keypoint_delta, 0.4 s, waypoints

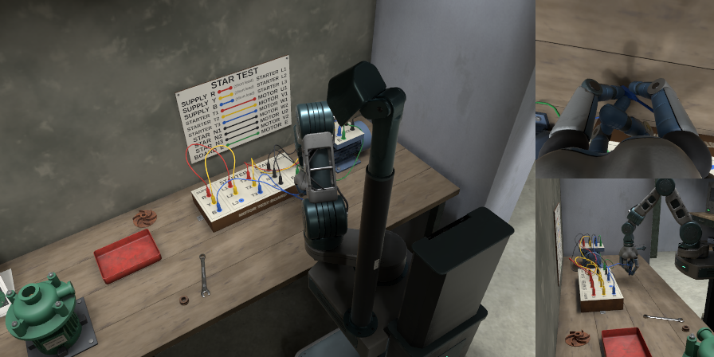R 85 1194 1188, 8 100 -1, -99 8 12, 0, tips 0 -14 154, 23 0 160, 0 -24 98, 0 0 147. Base. Camera 2006, -4 67 74, 100 7 0

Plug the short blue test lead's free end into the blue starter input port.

R502489498495502502495501504t500506497i485500493m500500500r507500495 B500500500
